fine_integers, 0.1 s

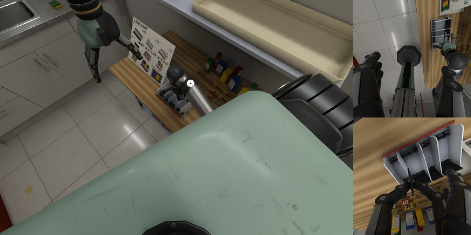R 482 -281 147, 12 -19 -97, 99 -8 14, 0, tips 0 -10 144, 23 78 145, 0 6 145, -23 78 145. L 484 -39 503, 0 0 -100, 0 -100 0, 126, tips 0 76 145, 23 -74 147, 0 -74 147, -23 -74 147. Base. Head -31 66. Camera 106 -32 820, 35 -21 -91, -52 -86 0
48228,-28138,14700,21590,19558,-566,0,0,-1045,14430,2303,7777,14522,0,631,14510,-2303,7785,14541,48404,-3910,50299,-31404,-4,42,12610,0,7573,14487,2303,-7402,14656,0,-7402,14656,-2303,-7403,14656,0,0,0,-5426,11511

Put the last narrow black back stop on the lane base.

47562,-31004,14900,24505,16474,215,0,0,16,13938,2303,7769,14529,0,-480,13997,-2303,7774,14549,48416,-3904,50295,-31395,-3,35,12610,0,7573,14487,2303,-7402,14656,0,-7402,14656,-2303,-7403,14656,11,17,2,-5424,11503
